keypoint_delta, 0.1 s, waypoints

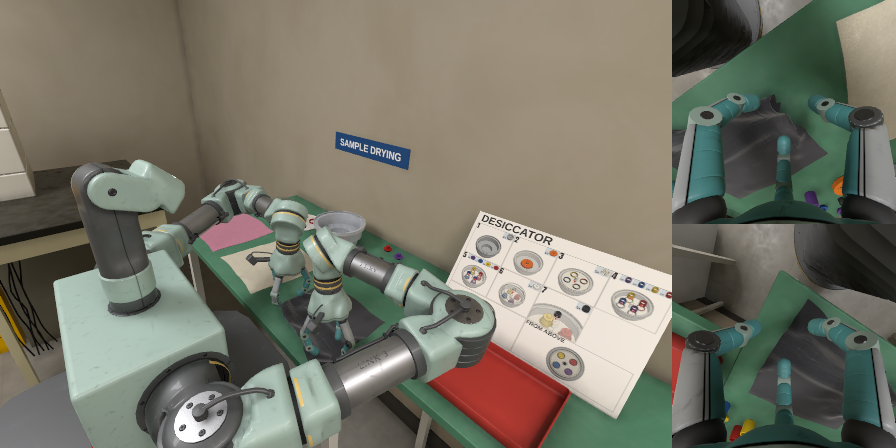R 10 568 543, 9 99 -11, -65 14 75, 60, tips 0 -38 147, 34 20 147, -32 19 146. L -123 567 731, -9 99 10, -64 -14 75, 62, tips 0 39 146, 34 -19 146, -34 -19 146. Base. Camera 616, 1 44 90, 100 -3 0

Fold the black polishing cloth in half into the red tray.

R515489518497501504503498498t500500500i500500500m499500500 L507489509497500503502500496t500500500i500499500m501500501 B500500500
